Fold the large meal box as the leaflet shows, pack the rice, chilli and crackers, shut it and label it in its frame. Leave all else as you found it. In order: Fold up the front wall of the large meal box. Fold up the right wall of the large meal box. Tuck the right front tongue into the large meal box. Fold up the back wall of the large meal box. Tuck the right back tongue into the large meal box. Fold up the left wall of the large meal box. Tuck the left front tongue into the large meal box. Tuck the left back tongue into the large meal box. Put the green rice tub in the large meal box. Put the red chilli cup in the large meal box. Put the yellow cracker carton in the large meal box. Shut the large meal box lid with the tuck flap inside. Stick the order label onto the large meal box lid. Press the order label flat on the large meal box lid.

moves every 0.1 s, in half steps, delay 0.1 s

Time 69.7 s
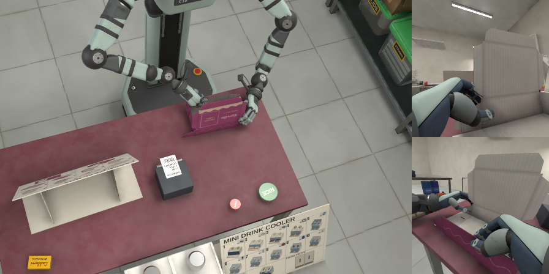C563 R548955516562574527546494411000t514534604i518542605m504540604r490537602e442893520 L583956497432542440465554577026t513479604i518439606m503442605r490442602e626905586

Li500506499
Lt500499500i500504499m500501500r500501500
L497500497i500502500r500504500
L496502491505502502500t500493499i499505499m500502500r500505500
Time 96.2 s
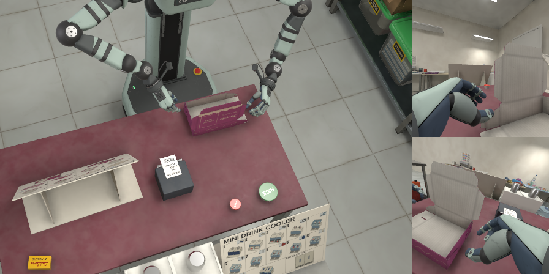C563 R519939499554583516528500404023t512515606i513565606m505536567r492533558e422871527 L594949504428547449465539585024t512479605i518442605m503443605r489442602e638891594

Rt500478497i503520497m499549533r498546543
Ri504513497m500538516r499555526
Ri502506499m501527503r500534507
Rm500512500r500516498
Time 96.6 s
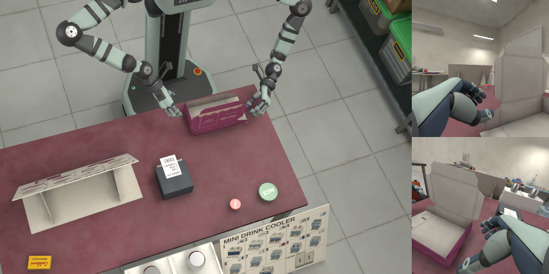C563 R519939499554583516528500404080t512491604i517588604m503581606r490579604e422871527 L594949504428547449465539585024t512479605i518442605m503443605r489442602e638891594

Rm500507500r500507499
hold
hold
hold
hold
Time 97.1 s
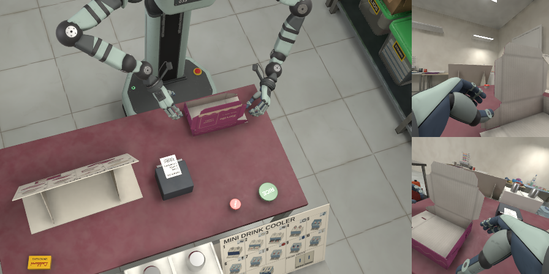C563 R519939499554583516528500404080t512490603i517589604m504590606r490590602e422871527 L594949504428547449465539585024t512479605i518442605m503443605r489442602e638891594

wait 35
R510502508499498498500t500507502i500498501m500498500r500498500 L499498507511492506500t500502500i500498500m500498500r500498500
R520504515500496496500t500511502i500495501m500495500r500495500 L499498512525482511500t500505500i500495500m500495500r500495500e513484518
R523506520500494496500t500513501i500492501m500491500r500492500 L500498513528478513500t500509500i500492500m500492500r500492500
R523506520498494496500t500512500i500490500m500489500r500490500 L500498513528478513500t500511500i500490500m500489500r500490500
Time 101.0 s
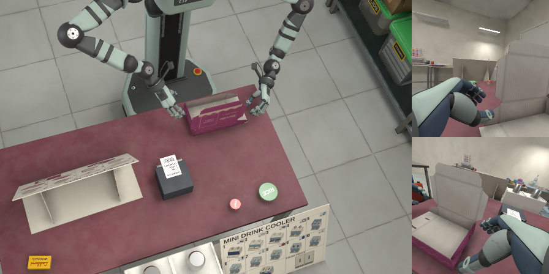C563 R522939501555582517530500405076t512497605i517585605m504586606r490586603e423871526 L594949506430549449456527586029t512481605i518440605m503440605r489439602e639889596

R523508520498496496500t500510500i500489500m500489500r500489500 L499498512528480513500i500492500r500492500
R522508519498496496500t500510500i500489500m500489500r500489500 L499500512528480513500
R522506519497494495500t500511500i500489500m500489500r500489500 L499500512527478512500
R522506519499496494500t500511500i500489500m500488500r500489500 L499500512527478512500
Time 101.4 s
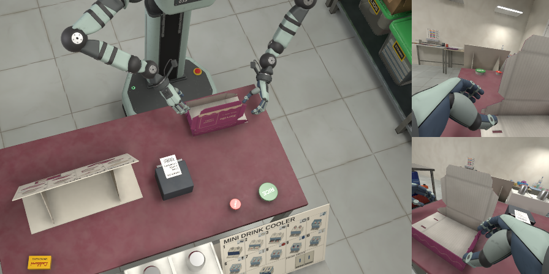C563 R527941505557580519535497406047t512511605i517570606m504571606r490572603e426875523 L594949508434554448439501579048t512491605i518430605m503430605r489430602e642884599

R522506519500496496500t500509500i500489500m500488500r500489500 L499498512528480513500
R522508519498496496500t500503500i500495500m500492500r500490500 L499498512528480513500
R522508519498494496500t500503500i500495500m500495500r500495500 L499498512528480513500
R522506519498496496500t501503499m500498499r500496500 L499500512528480513500
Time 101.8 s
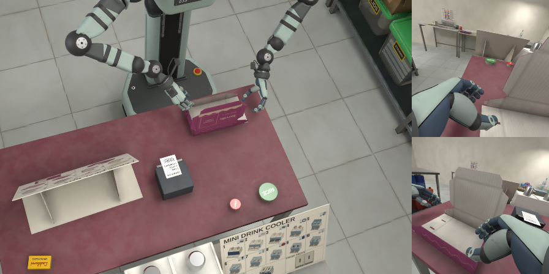C563 R532943509559579520537496407029t512519605i517561605m504561606r490561603e429877522 L594949510436557449429482569048t512491605i518430605m503430605r489430602e643881599

R522506519497496495500t501514496i500491498m500496498 L499500512530480513500e501484488
R523506520499494494500t500501500i500498500m500498500 L497500512530480513500
R522508519500494496500t500506499i500495499m500497500 L499500512527478512500
R524506518498496496500t500494502i500503501m500500501 L499498512527478512500
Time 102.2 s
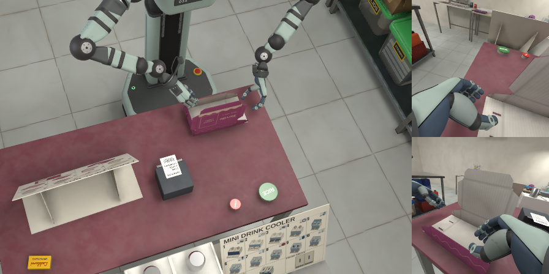C563 R537944512561577522541494409018t513526603i517556605m504557605r490558603e433880520 L594949512438562452423461551048t512491605i518430605m503430605r489430602e644877597

R522506519498496496500t500496501e518522496 L499500512530480513500
R522506519498496496500 L499500512530480513500
R522506519500496496500 L499502512530478513500
R521506517500496496500 L499500512528478513500
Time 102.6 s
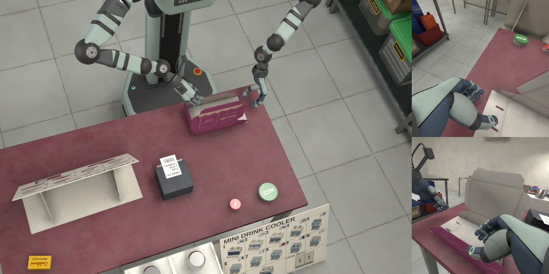C563 R542946516562575523543492410023t513522604i517558605m504557605r490558603e436884519 L594950515439566455421446528048t512491605i518430605m503430605r489430602e642873591

R512504512498496496500 L501500513528478513500
L501500513530478513500
L499500512530480513500
L498500510527480512500
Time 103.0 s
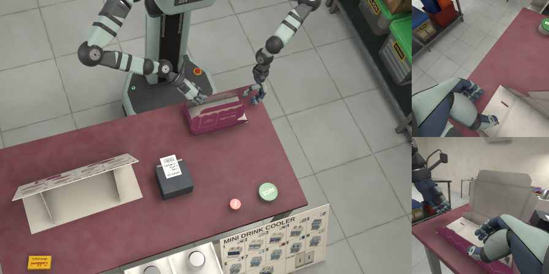C563 R545947518563574524545491411024t513521605i517558605m504557605r490558603e439887518 L594950517439568460425434502048t512491605i518430605m503430605r489430602e640870584

L500500509527480512500
L501500511526480512500
L499500507517488508500
hold
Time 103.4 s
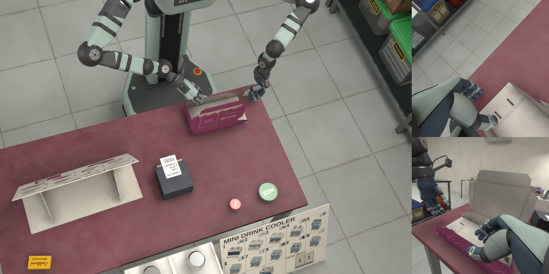C563 R545947518563574524545491411024t513521605i517558605m504557605r490558603e439887518 L594950519439570464432430478048t512491605i518430605m503430605r489430602e637868579

L499498503
L499498503500500500500
R501502502t500502500i500498500m500498500r500497500 L499500503
R502516499503502503500t500504500m500499500 L499508503
R501532497506502504500t501512497i500493498m500497499 L499516503e497518499
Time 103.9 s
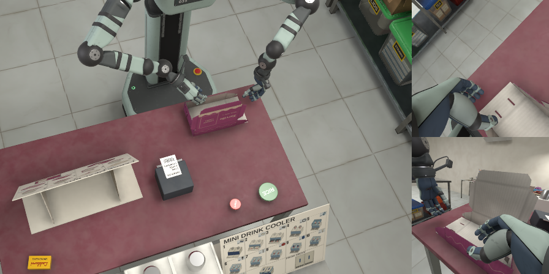C563 R545947518563574524545491411023t513521605i517558605m504557605r490558603e439887518 L594950519438570465433430477048t512491605i518430605m503430605r489430602e637868578

R502538495507500506500t500501500i500499500m500499500 L501512502
R503536497506500504500t501508498i500495499m500497499 L501504502
R501522497503502503500t499496501i500502501m500500501
Ri500501500
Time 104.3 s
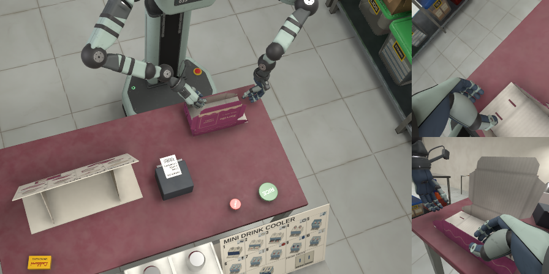C563 R545955516561575527545497411014t513527604i517554605m504555605r490555603e442889517 L594953519438570465433430477048t512491605i518430605m503430605r489430602e636870578

R498498501
Rt500499501i500499500m500498500r500497500
Rt500504500i500496500m500494499r500494500
Rt500504500
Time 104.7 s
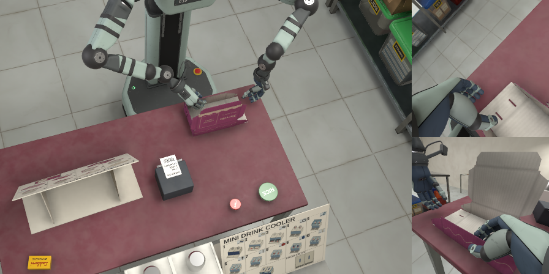C563 R545955516560575527544497410017t512525604i517554605m504555606r490555603e443889517 L594953519438571465433430477048t512491605i518430605m503430605r489430602e636870578

Rt500505500i500496500m500495500r500494499
Rt500504500i500496500m500496500r500494499
Rt500504500i500496500m500496500r500494500
Rt500504500i500496500m500495500
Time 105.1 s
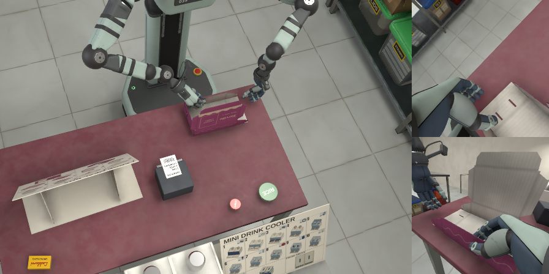C563 R545955516560575527544497410006t513530604i517550605m504548605r490547602e443889517 L594953519438570465433430477048t512491605i518430605m503430605r489430602e636870578

Rt500504500i500495500m500495500r500497500
Rt500504500i500495500
Rt500501500i500497500m500499500r500498500
Rt501515494i500493497m500497498r500497500
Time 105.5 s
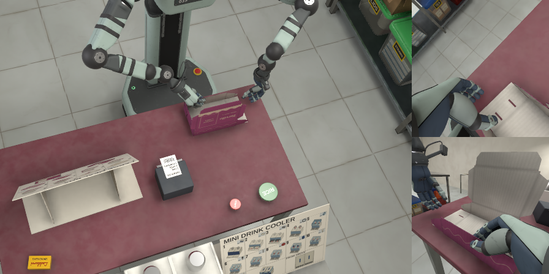C563 R545955516560575527544497410000t513533605i517545606m504544606r490543602e443889517 L594953519438570465433430477048t512491605i518430605m503430605r489430602e636870578

Rt504528485i499486492m500493495
R501496502503498501500t505536476i499481488m501489493
R503482497511498504500t505534478r501494497
R506468489517500508500i498479489m502489494r501493496
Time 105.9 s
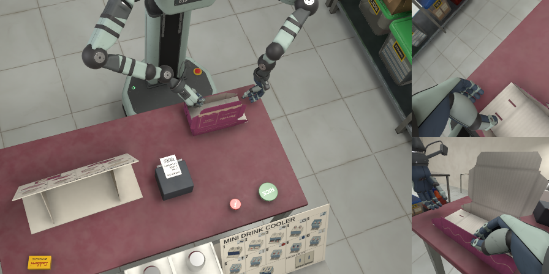C563 R545955516560575528545498410000t513536604i518545605m502543605r490542603e443888517 L594953519438570465433430477048t512491605i518430605m503430605r489430602e636870578

R506462484521500512500e511456480
R505464487521500512500
R501476493514500507500t504533479r501495498
hold
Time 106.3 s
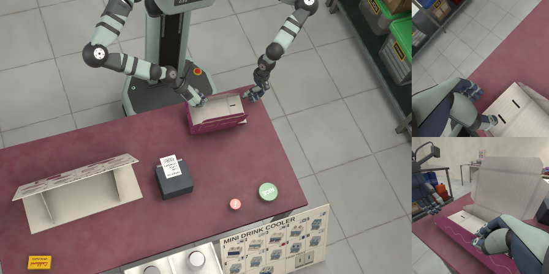C563 R546948514555574538544514411000t514536604i517545605m503543604r489540602e444880513 L594953519438571465433430477048t512491605i518430605m503430605r489430602e636870578

hold
hold
hold
L480526489500504500500
